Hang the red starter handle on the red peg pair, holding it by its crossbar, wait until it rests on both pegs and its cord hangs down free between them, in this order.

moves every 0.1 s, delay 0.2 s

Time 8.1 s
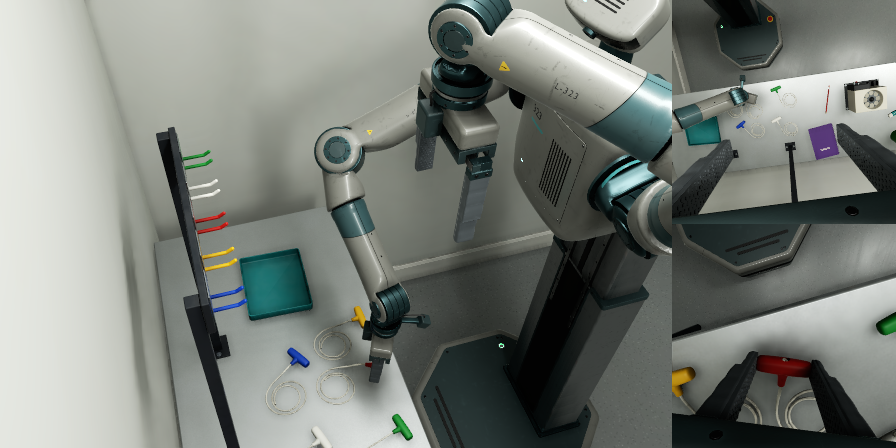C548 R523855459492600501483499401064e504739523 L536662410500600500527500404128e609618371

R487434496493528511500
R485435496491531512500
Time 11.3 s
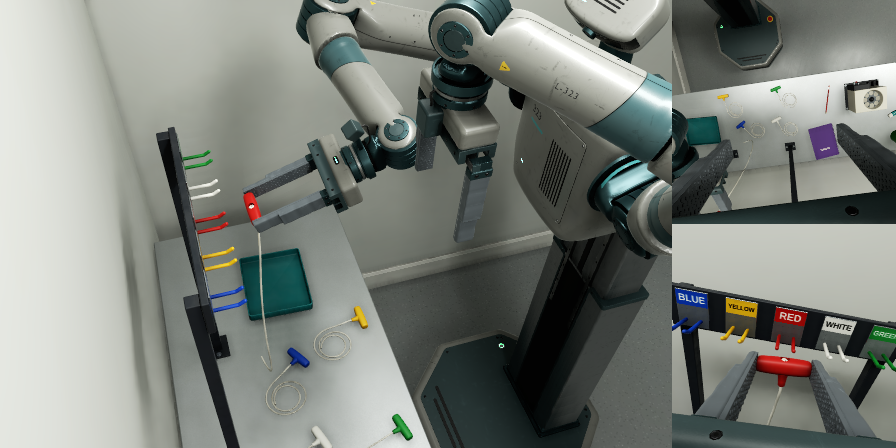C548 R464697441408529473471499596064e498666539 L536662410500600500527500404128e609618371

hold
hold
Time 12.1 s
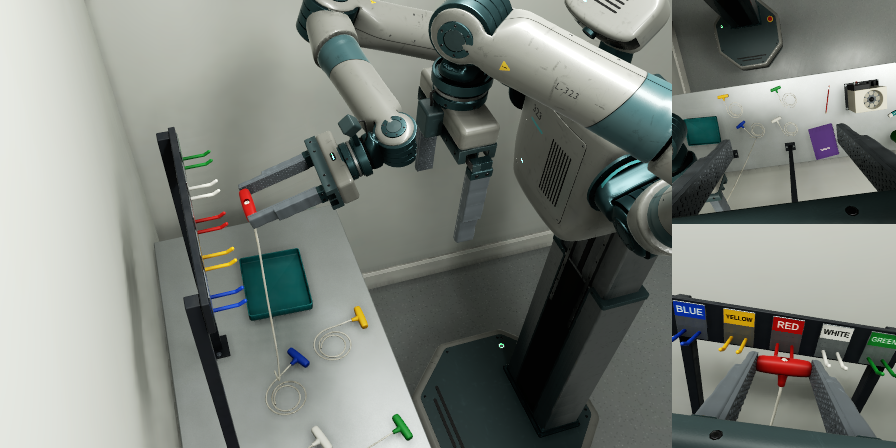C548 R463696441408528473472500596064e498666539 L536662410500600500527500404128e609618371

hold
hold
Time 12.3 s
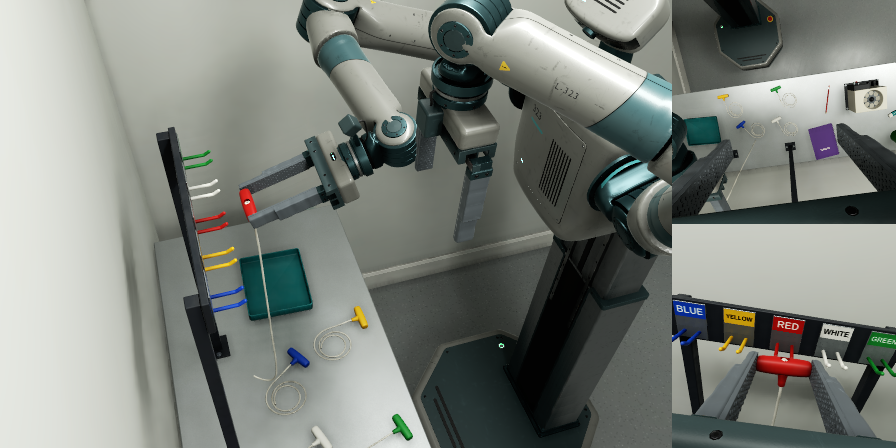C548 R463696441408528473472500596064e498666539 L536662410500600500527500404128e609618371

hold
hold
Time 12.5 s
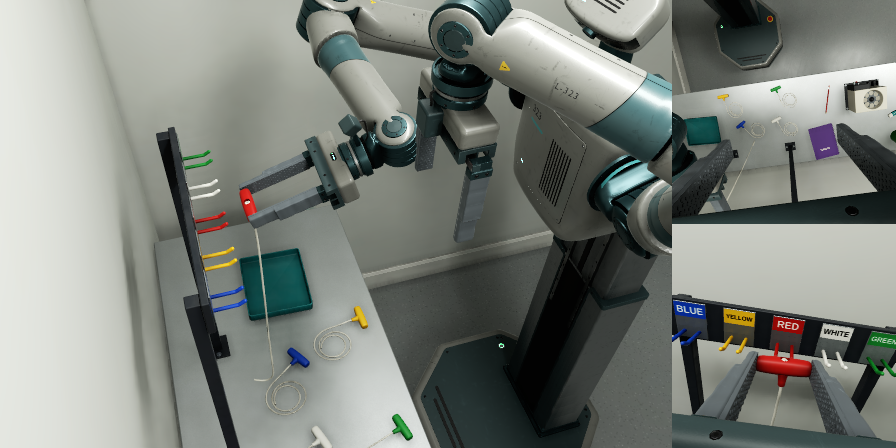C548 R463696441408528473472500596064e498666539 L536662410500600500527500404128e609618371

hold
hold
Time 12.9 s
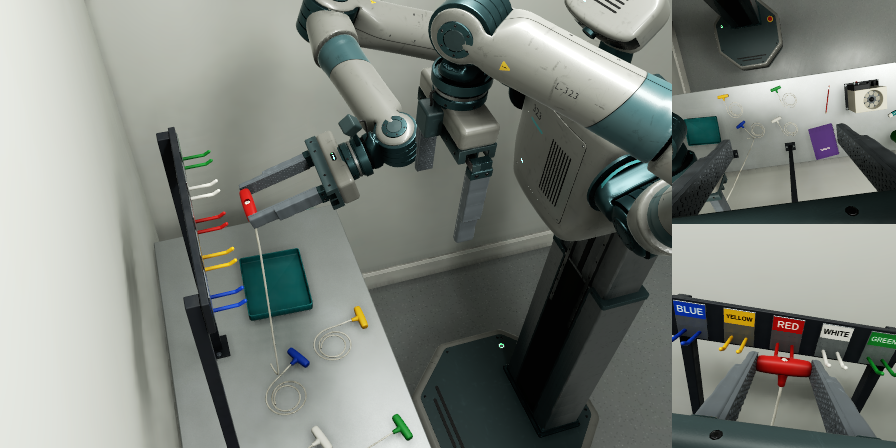C548 R463696441408528473472500596064e498666539 L536662410500600500527500404128e609618371

hold
hold
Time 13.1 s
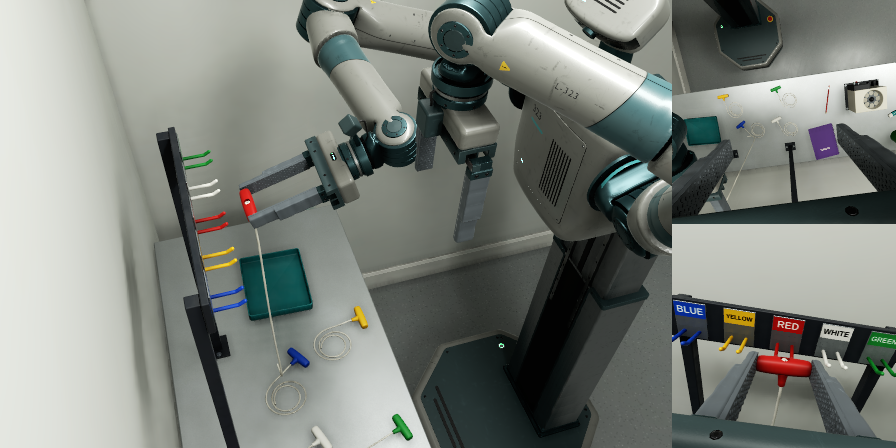C548 R463696441408528473472500596064e498666539 L536662410500600500527500404128e609618371

hold
hold
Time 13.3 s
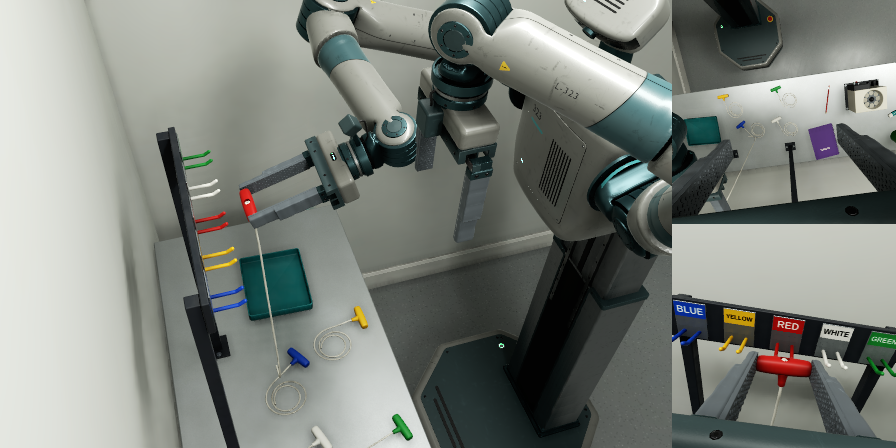C548 R463696441408528473472500596064e498666539 L536662410500600500527500404128e609618371

hold
R497499501
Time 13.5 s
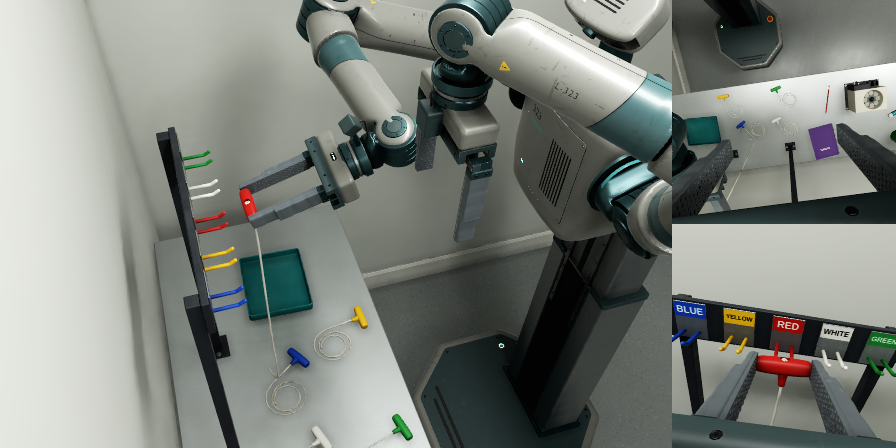C548 R463696441408528473472500596064e498666539 L536662410500600500527500404128e609618371

R492499499499501500500
R487498498
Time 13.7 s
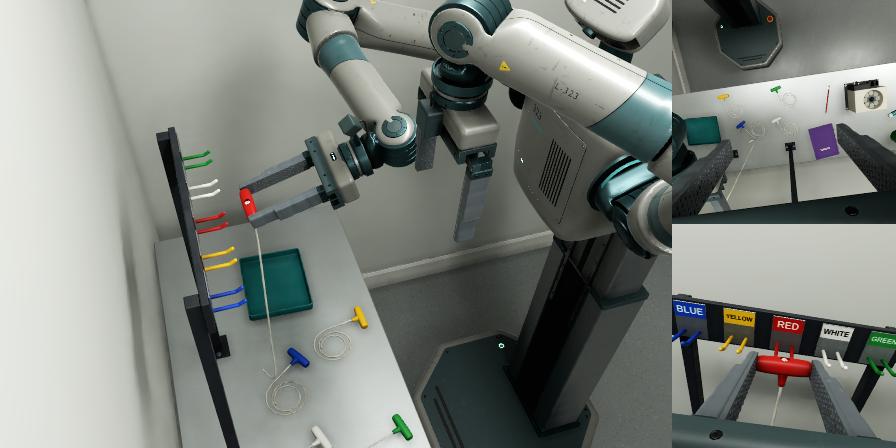C548 R463696441408528473472500596064e498666539 L536662410500600500527500404128e609618371

R484497496
R482497496
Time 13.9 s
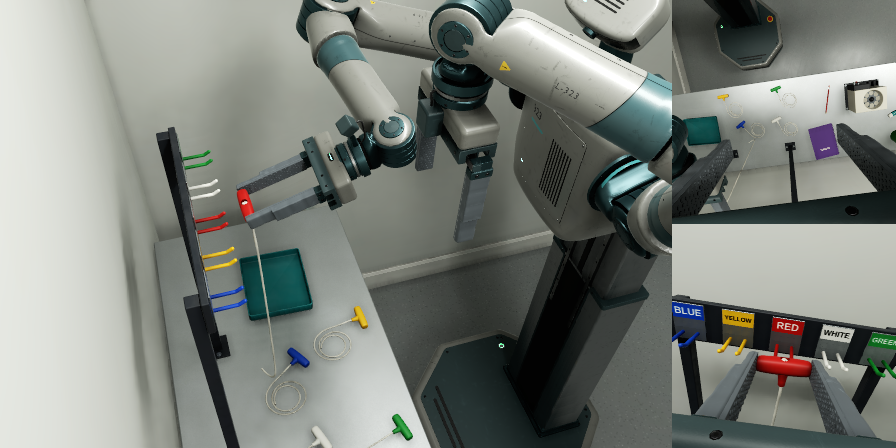C548 R462696440408528473472500596064e498666539 L536662410500600500527500404128e609618371

R482498496
R482499497
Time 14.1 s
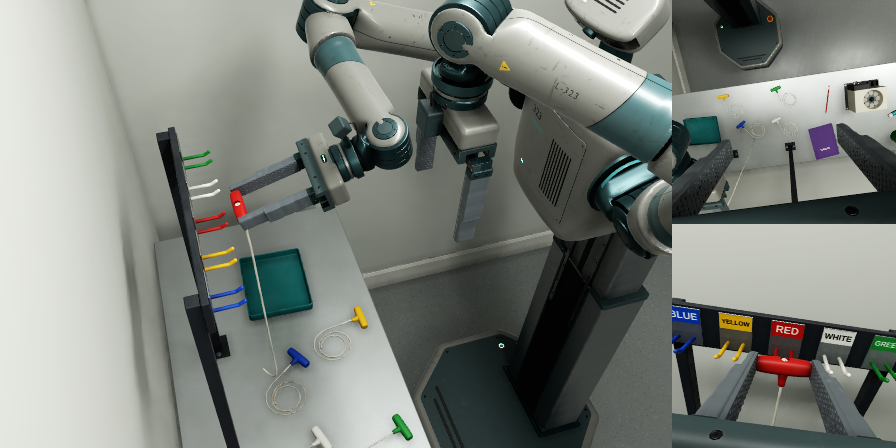C548 R458695439408529474473500596064e498667538 L536662410500600500527500404128e609618371

R482499497e500502498
R482500497
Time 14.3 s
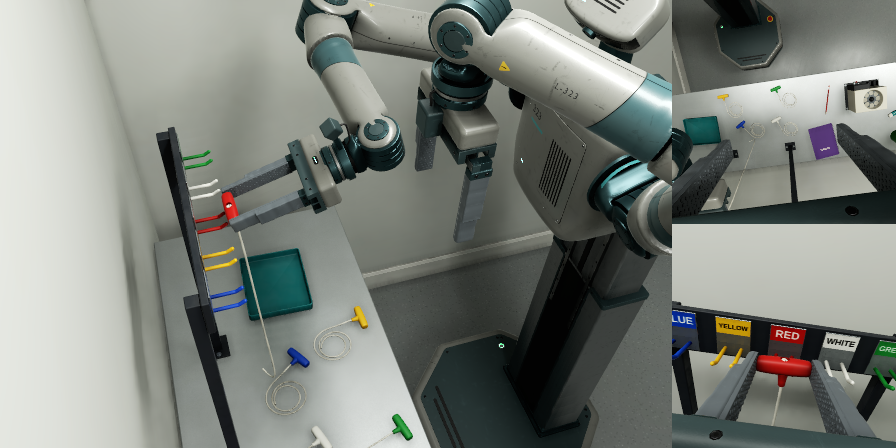C548 R455695438408529474473500596064e498668538 L536662410500600500527500404128e609618371

R483501497
R486504497
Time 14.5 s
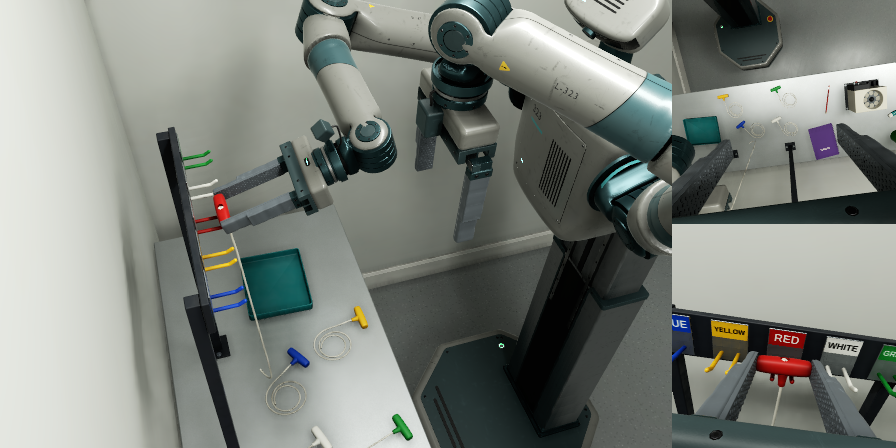C548 R451696437408528474473500596064e498668538 L536662410500600500527500404128e609618371

R490506498
R494506500
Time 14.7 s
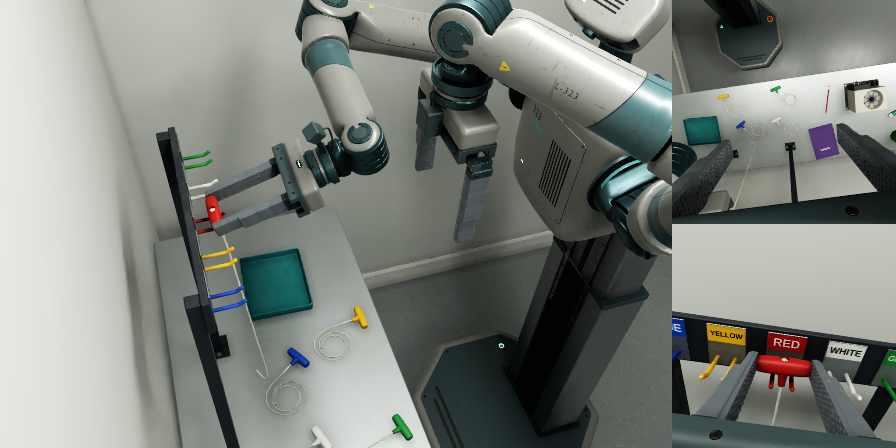C548 R448696437408529474473500596064e498669538 L536662410500600500527500404128e609618371

R498505501
hold
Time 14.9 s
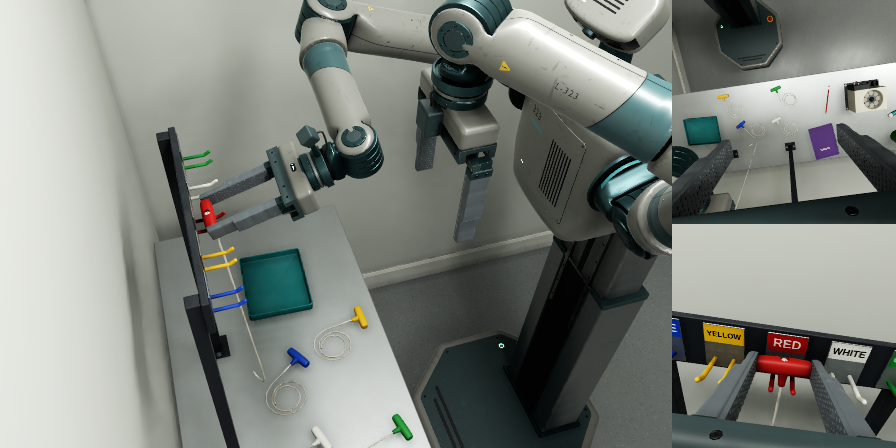C548 R447698436408528474473500596064e497670538 L536662410500600500527500404128e609618371

R501501502500501500500
hold
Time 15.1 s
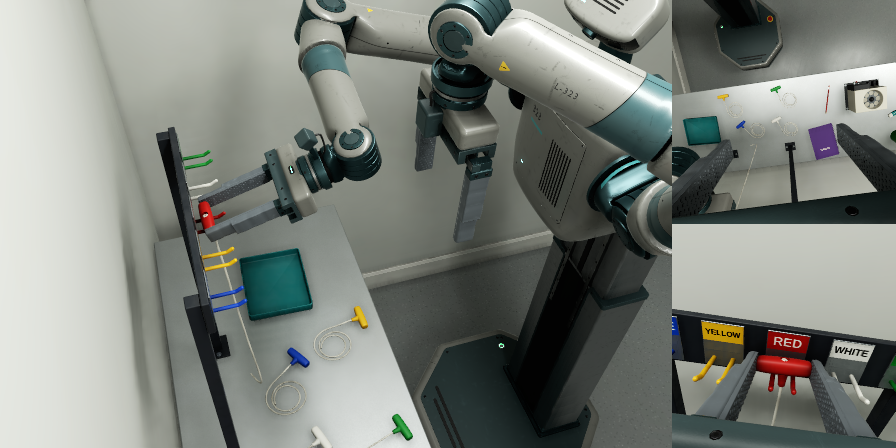C548 R447698436408528474473500596064e497670538 L536662410500600500527500404128e609618371

hold
hold
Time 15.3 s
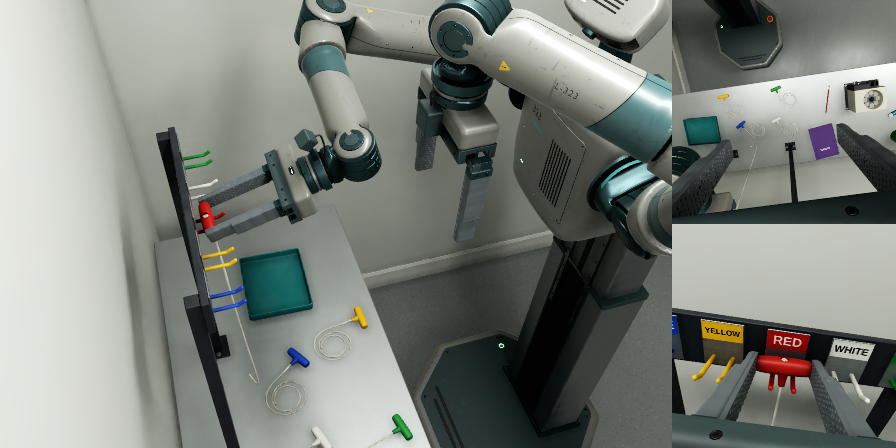C548 R447699436408528474473500596064e497671537 L536662410500600500527500404128e609618371

R501499502500500500519
hold
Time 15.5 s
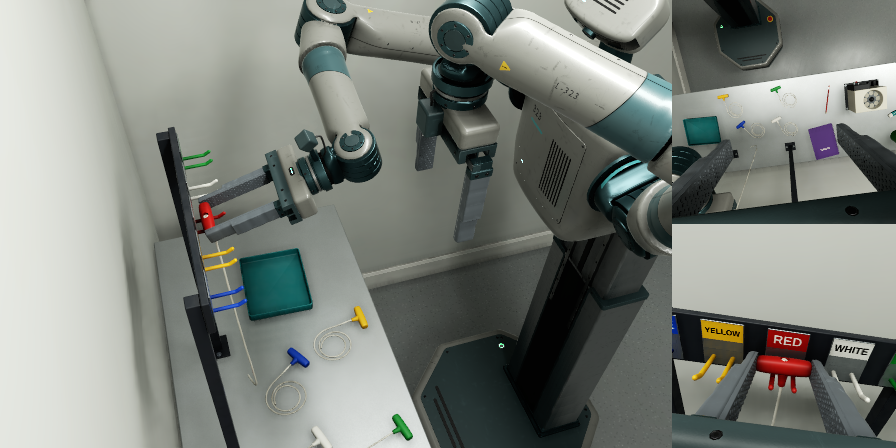C548 R447699436408528474473500596064e497671537 L536662410500600500527500404128e609618371

hold
hold
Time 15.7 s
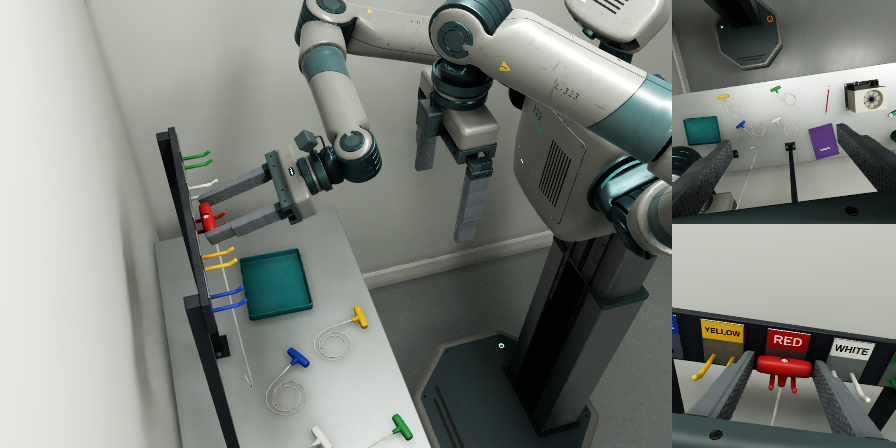C548 R447699436408528474473500596082e497671537 L536662410500600500527500404128e609618371

hold
R506497503
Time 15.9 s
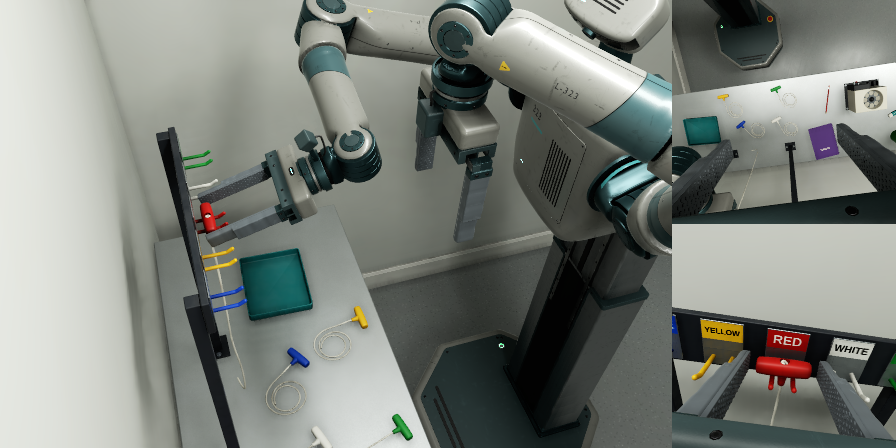C548 R447699436408529474473500596083e497671537 L536662410500600500527500404128e609618371

R513494505
R526489508
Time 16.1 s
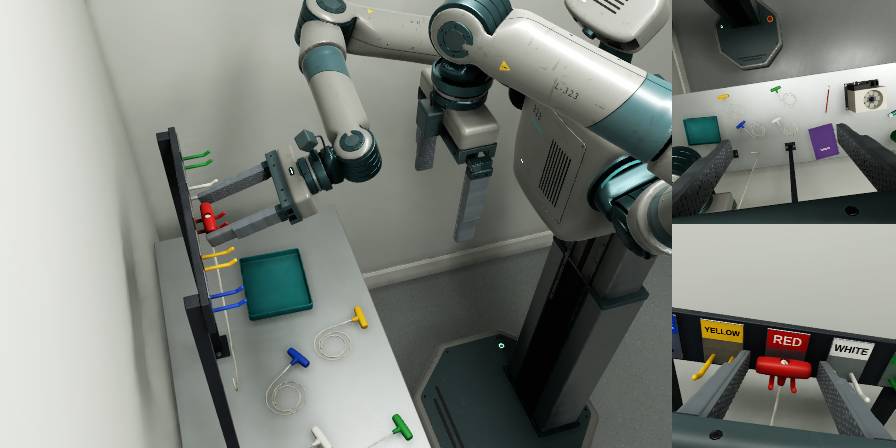C548 R447699436408529474473500596083e497671537 L536662410500600500527500404128e609618371

R538484512e504485503
R549480515e505482502
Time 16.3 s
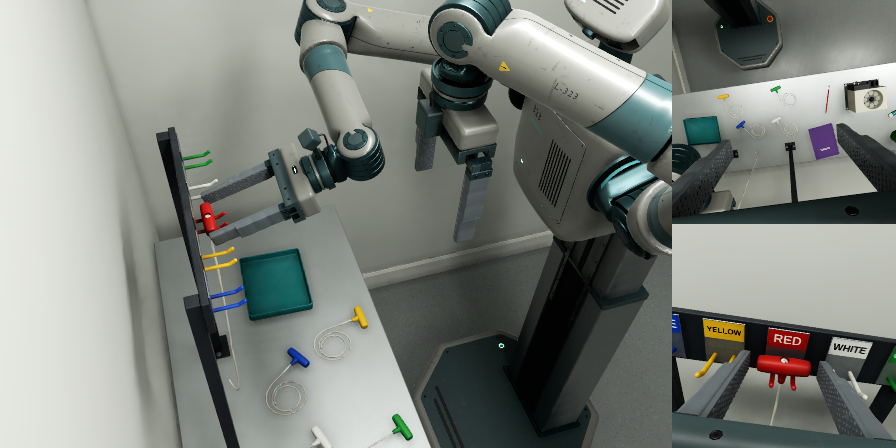C548 R449698437408529474473500596083e497670537 L536662410500600500527500404128e609618371

R555478517e509474499
R553480516e513466498
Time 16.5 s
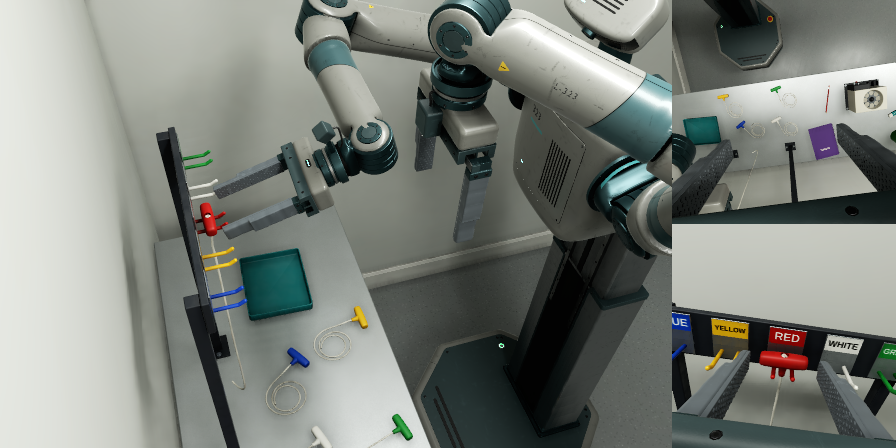C548 R457694439408528474473500596083e498666538 L536662410500600500527500404128e609618371

R546482514e516461497
R532488510e514468498
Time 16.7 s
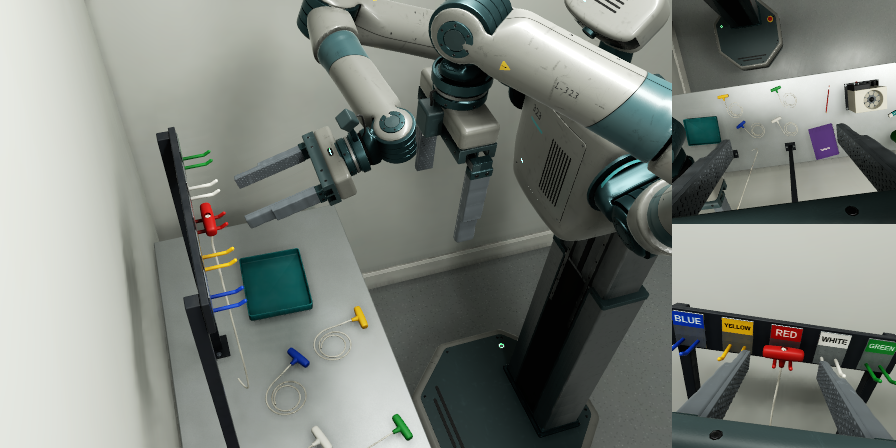C548 R465692441408528474473500596083e499664538 L536662410500600500527500404128e609618371

R518493507e509481499
hold
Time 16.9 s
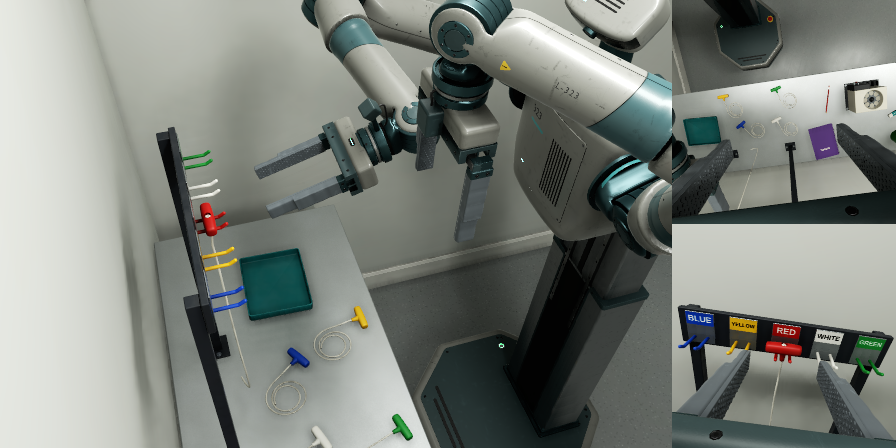C548 R472689443408528474473500596083e502658538 L537662410500600500527500404128e609618371

R501499502500500500500
hold
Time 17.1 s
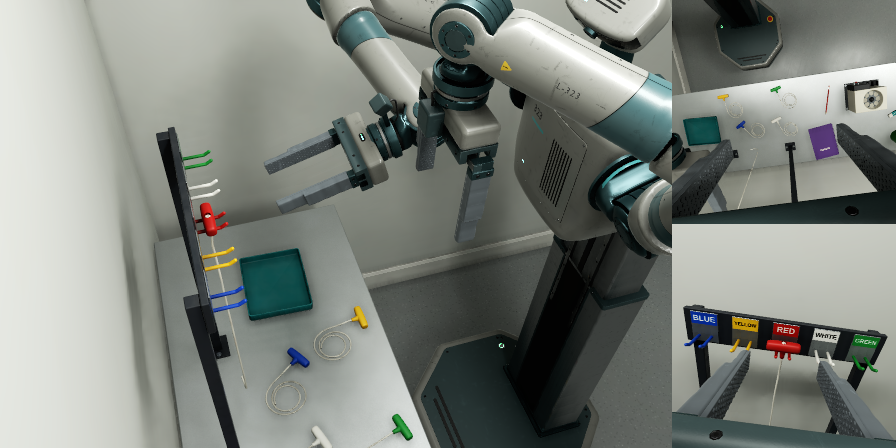C548 R475688444408528474473500596083e504653538 L537662410500600500527500404128e608618371

hold
hold
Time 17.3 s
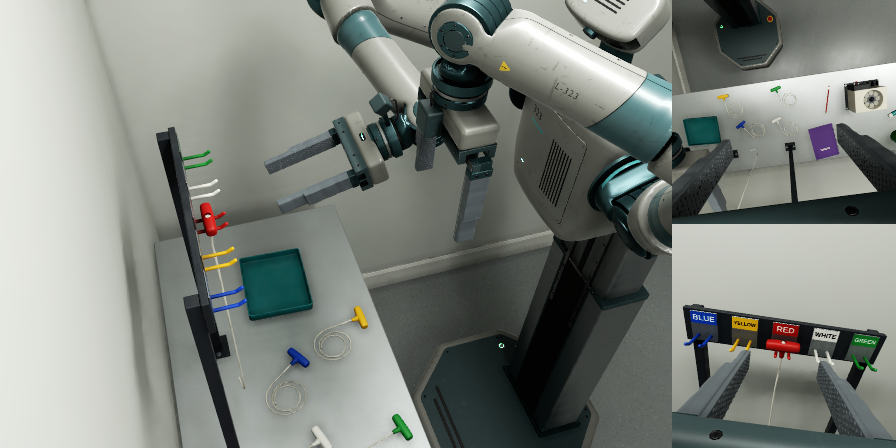C548 R475688444408528474473500596083e504653538 L536662410500600500527500404128e608618371

hold
hold
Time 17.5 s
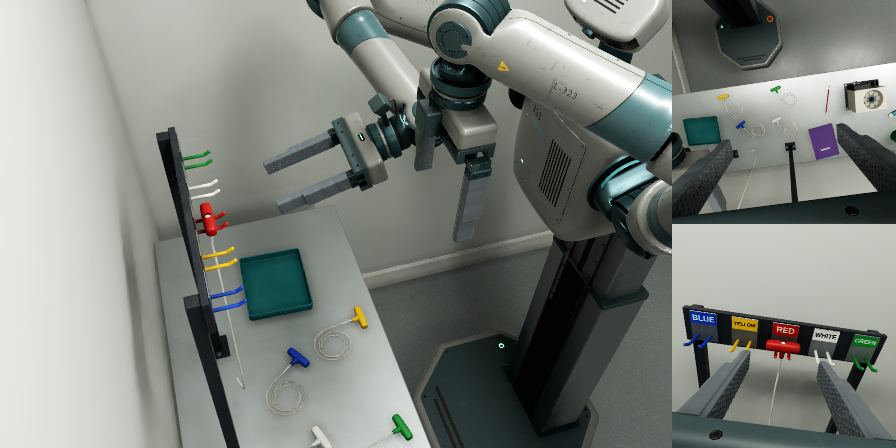C548 R474688444408528474473500596083e504653538 L536662410500600500527500404128e608618371

hold
hold
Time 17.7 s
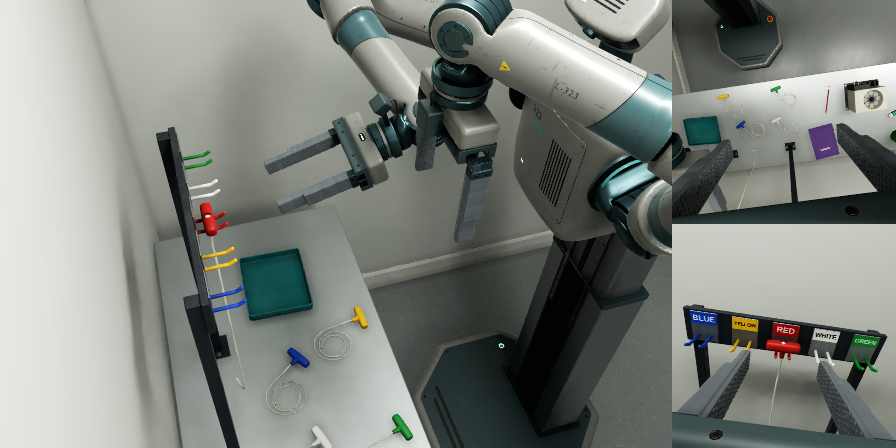C548 R475688444408528474473500596083e504653538 L536662410500600500527500404128e609618371

hold
hold
hold
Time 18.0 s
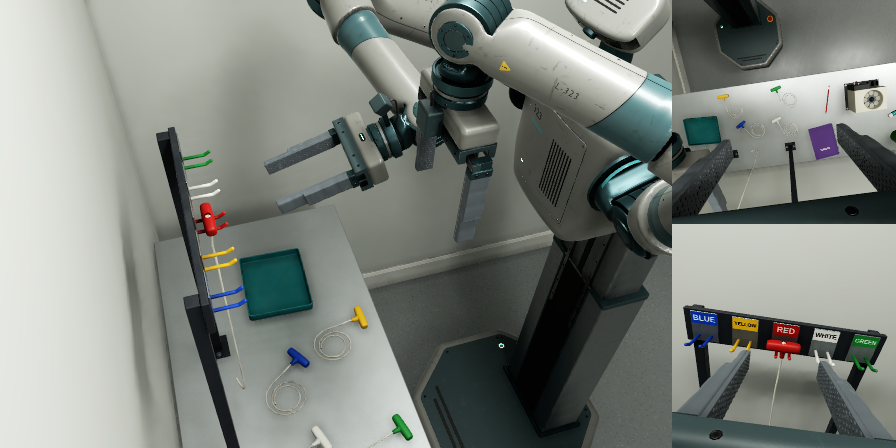C548 R475688444408528474473500596083e504653538 L536662410500600500527500404128e609618371

R502499502
hold
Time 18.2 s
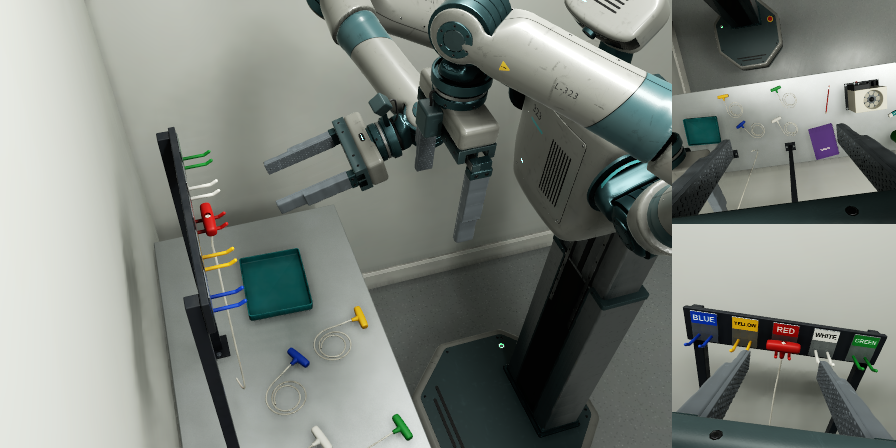C548 R475688444408528474473500596083e504653538 L536662410500600500527500404128e609618371

hold
hold
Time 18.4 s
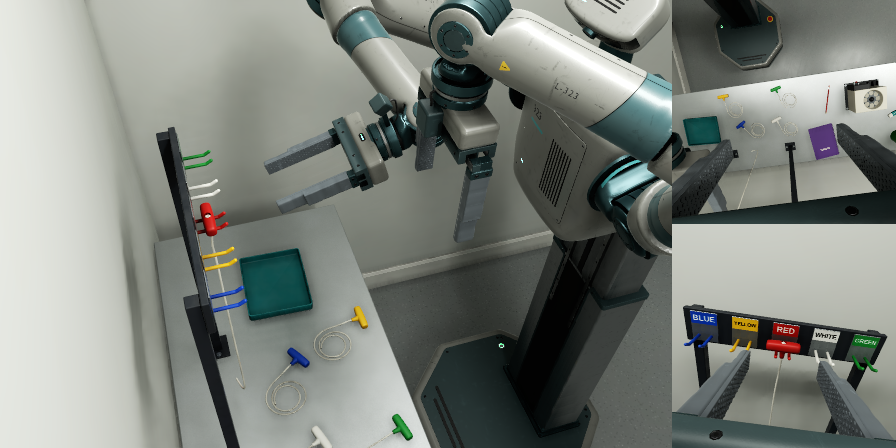C548 R475688444408528474473500596083e504653538 L536662410500600500527500404128e609618371

hold
hold
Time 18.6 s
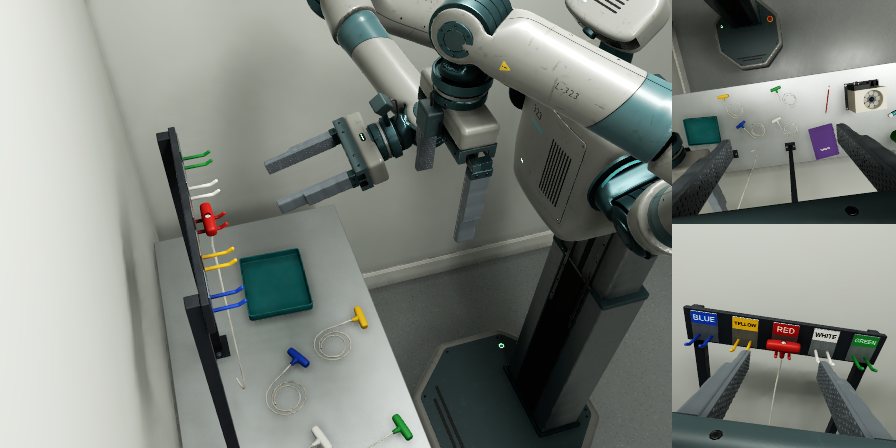C548 R475688444408528474473500596083e504653538 L536662410500600500527500404128e609618371

hold
hold
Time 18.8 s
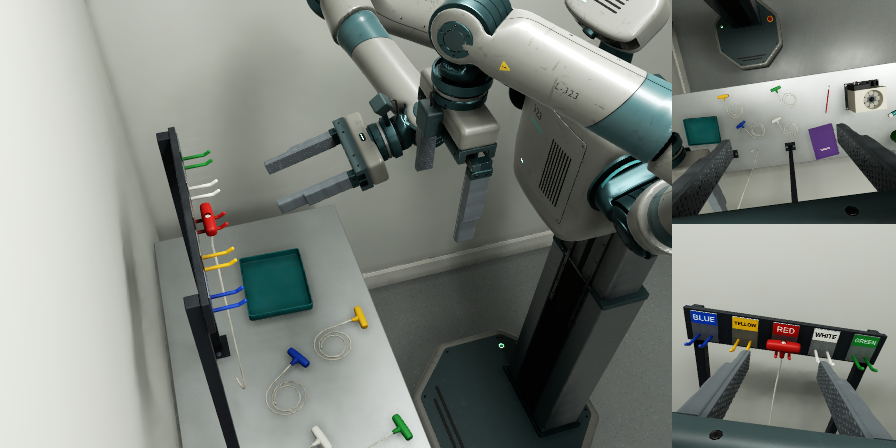C548 R475688444408528474473500596083e504653538 L536662410500600500527500404128e609618371

hold
hold
